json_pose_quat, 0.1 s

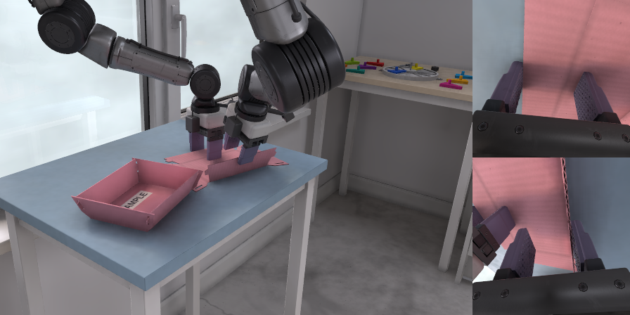R 371 -127 55, 9 31 -94, -25 -91 -33, 46. L 407 0 13, -1 -2 -100, -27 -96 2, 64. Camera -434 -693 436, 76 54 -38, 59 -81 3
{"right": {"position": [0.371, -0.127, 0.055], "rotation": [0.164, -0.977, 0.134, -0.025], "gripper": 0.046}, "left": {"position": [0.407, 0.000, 0.013], "rotation": [0.012, 0.991, -0.135, -0.001], "gripper": 0.064}}

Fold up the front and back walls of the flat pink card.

{"right": {"position": [0.372, -0.116, 0.055], "rotation": [0.168, -0.976, 0.135, -0.025], "gripper": 0.023}, "left": {"position": [0.404, -0.002, 0.010], "rotation": [0.013, 0.991, -0.136, -0.002]}}
